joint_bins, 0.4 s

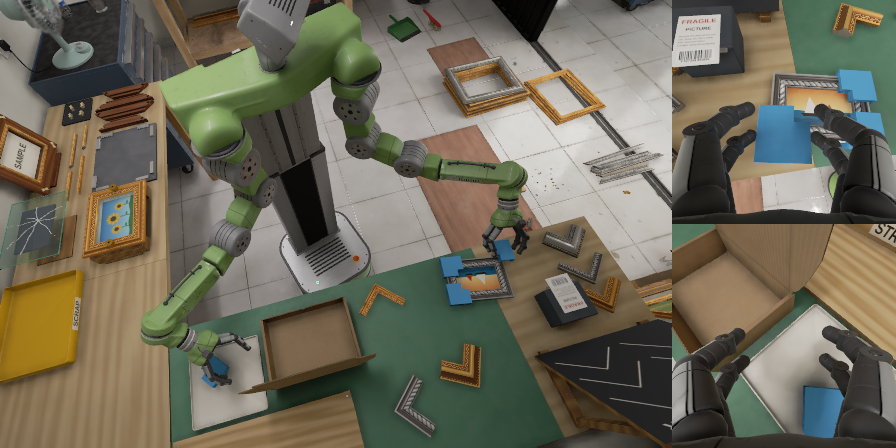R joints 59 -8 70 42 89 -127 54, 455 -490 119, 57 36 -74, 53 -85 -1, 85, tips 18 -51 146, 18 51 147, -18 51 147, -18 -51 147. L joints 39 7 55 41 69 -101 59, 614 429 104, 60 -30 -74, -43 -90 2, 66, tips 18 41 146, 18 -40 147, -18 -41 147, -18 41 146. Torso joints 741. Base. Camera 716 -197 1162, -42 17 -89, 52 85 -8

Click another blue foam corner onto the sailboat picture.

152 184 90 94 117 138 105 173 128 128 128 128 128 128 128 128 128 128 128 128 124 142 114 118 125 138 118 133 128 128 128 128 128 128 128 128 128 128 128 128 128 128 128 128
